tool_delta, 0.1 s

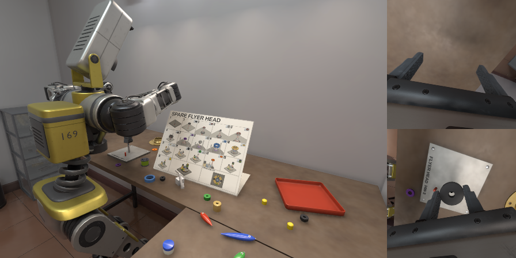R -357 361 1023, -17 99 1, 8 1 100, 46. L -557 307 1283, 0 100 0, -91 0 40, 110. Base. Camera 453, 0 28 96, 100 -1 0

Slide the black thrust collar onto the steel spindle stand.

R499501511500500500490 L500500500 B500500500
